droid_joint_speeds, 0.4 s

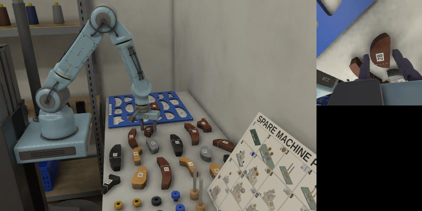R joints 13 34 10 131 -23 19 -59, 439 -32 805, 0 0 -100, 92 -40 0, 49. Torso joints 469. Base. Camera 350 -1164 1367, 13 92 -37, 99 -15 -3

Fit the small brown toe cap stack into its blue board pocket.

[0.00, 0.00, 0.00, 0.00, 0.00, 0.00, 0.00, 0.57, 0.000, 0.000, 0.000, 0.000]
